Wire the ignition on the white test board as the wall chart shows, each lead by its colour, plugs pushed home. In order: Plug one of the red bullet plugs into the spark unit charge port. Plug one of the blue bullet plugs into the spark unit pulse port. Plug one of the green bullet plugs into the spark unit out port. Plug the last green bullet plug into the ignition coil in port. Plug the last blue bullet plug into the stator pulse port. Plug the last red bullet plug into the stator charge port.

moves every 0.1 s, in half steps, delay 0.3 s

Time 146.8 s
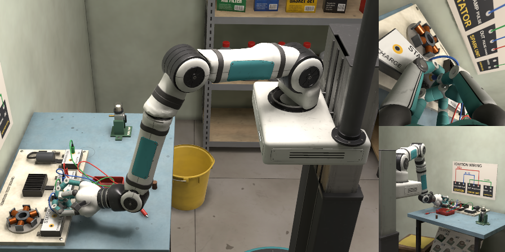C535 R406771538404523516514488598009t500494636i484505614m507513633r493515636l521508590e503662546

R508510508
R508512510
R510516510
R508520508
R508524508
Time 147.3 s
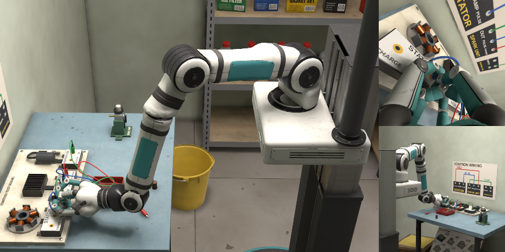C535 R406771538404523516514488598009t500495636i484505614m507514634r493516636l521508590e503662546

R508522508
R508524508
R508526510
hold
R508522510
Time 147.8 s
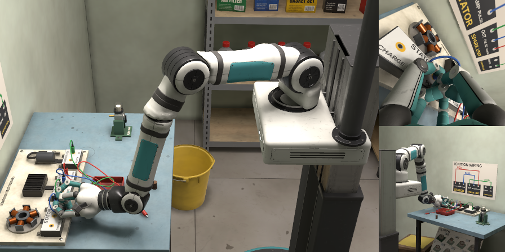C535 R406773538404522516514488598010t500495636i484505614m508514634r494516635l521508590e503664546

R508514510
R508506510
R508500510
R508494508
R508494508
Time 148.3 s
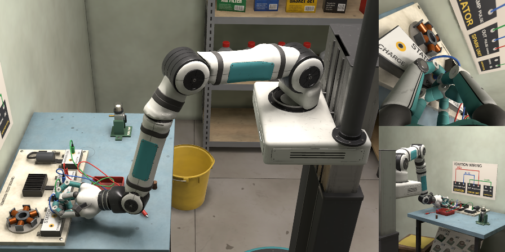C535 R406773538404523516513488598010t500495637i484505614m508514634r495516635l521508590e503664546

hold
hold
hold
Rt500491500m504504499r496505499
Rt500490502m508505502r493505501
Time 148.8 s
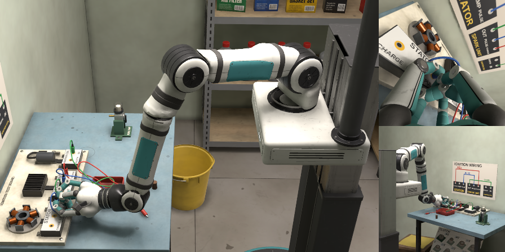C535 R407772539404524516513488598009t500495637i484505614m506514634r493516636l521508590e503662546

Rt500490502m512506506r489508506
Rt500489502m510508506r494505505
Rt500496502m501501503r501498502
Rt500499502m497498502r504495501
Rt500502502m495496501r504495501
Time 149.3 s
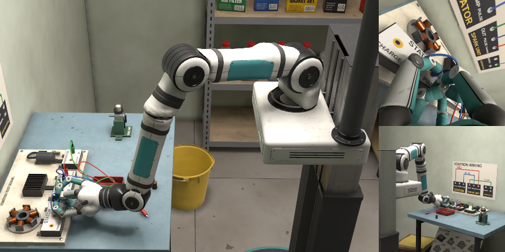C535 R407772540404524516514488598030t500484638i484505614m516520639r484522640l521508590e503662546

Rt500501502m497496501r503496501
Rt500500502m499498502r501498502
Rt500500501m500500502r500500502
Rt500502498m501501503r499501503
Rt500500498m501502503r499502503
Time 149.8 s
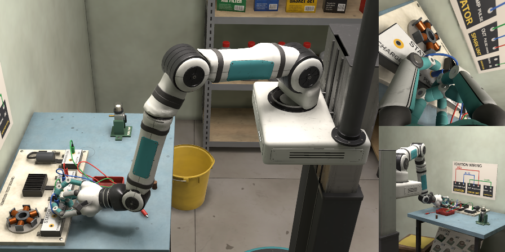C535 R407772539404524516514488598023t500483642i484505614m513518641r488516641l521508590e503662546

R504498502m501502503r498502503
R522496500t500500498m502503503r498502503
R546492494t500502498
R570484490t500502498m501501501
R582476490498500498500t500502497
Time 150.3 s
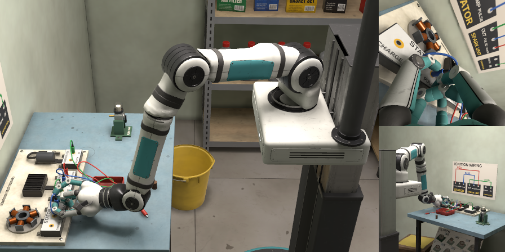C535 R409772539404524516513488598027t500484640i484505614m515520646r486519646l521508590e503661546

R572458492488500492500
R550438494478498486500
R528432500468498480500
R512434504460500476500
R508438506456504474500
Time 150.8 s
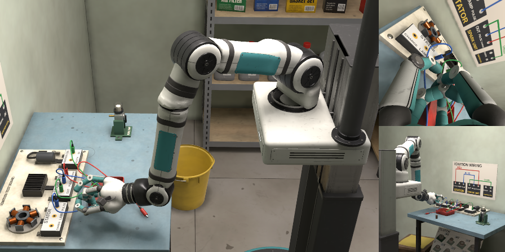C535 R427763536406531513512495599027t500486636i484505614m515521646r485520647l521508590e511645542

R510444506460504474500
R508466506476502484500
R504488504t500500501
hold
hold
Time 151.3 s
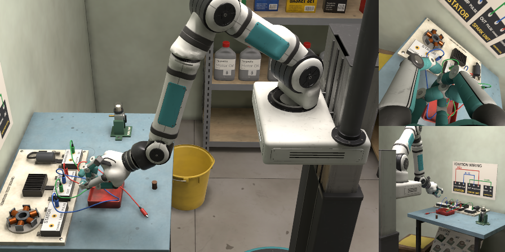C535 R430749536414551500516526595027t500486636i484505614m516521646r485520647l521508590e521623554

R514478504484502486500t500497496i509498513m495494489r504495489l488495529
R526460508468506474500i561481539m496495490r505494486l438478562
R536456512464508468500t500497497i620462519m497496492l374458543
R542466512466510464500m498497494
R546474510472512460500m499498496
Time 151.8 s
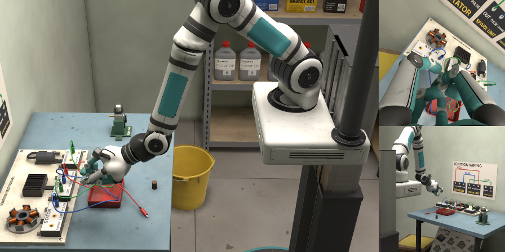C535 R431746536418557496519533592022t500485634i489502623m513518641r488516642l519507599e523620556

R548482510476512460500i526492485
R534488508484508472500i512496491l488496491
R520494508494506484500t500499501i510497492l490496492
R514498504498504488500t500500499
R514500504498504488500
